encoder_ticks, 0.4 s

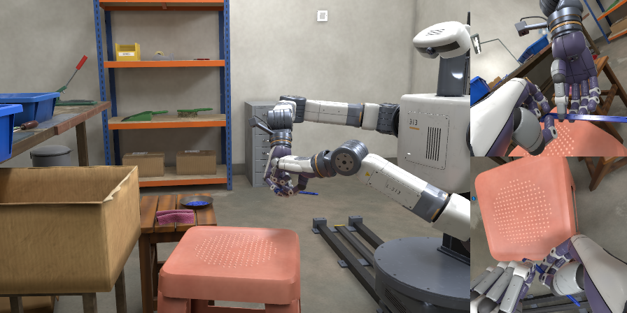R joints 97 36 -95 95 101 -57 132, 587 -8 577, -2 91 -42, 37 -38 -84, 0, tips 17 39 124, 24 54 125, 5 52 126, -12 49 121, -27 50 109. L joints 57 31 -47 99 72 -48 -7, 613 3 581, 27 -45 -85, -47 71 -52, 0, tips 17 -37 106, 19 -57 108, 7 -44 71, -10 -41 62, -21 -39 56. Torso joints 214. Camera 1120 978 898, -36 -91 -20, -93 37 -1
3150,2460,969,3129,3195,1401,3545,0,17,39,124,24,54,125,5,52,126,-12,49,121,-27,50,109,2694,2402,1513,3176,2866,1505,1966,0,17,-37,106,19,-57,108,7,-44,71,-10,-41,62,-21,-39,56,214

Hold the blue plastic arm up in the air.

3150,2460,969,3130,3195,1401,3545,0,19,68,109,20,37,117,5,43,121,-12,46,120,-28,51,109,2694,2402,1514,3176,2867,1504,1965,0,17,-36,107,19,-57,108,7,-44,73,-10,-41,65,-21,-39,59,214
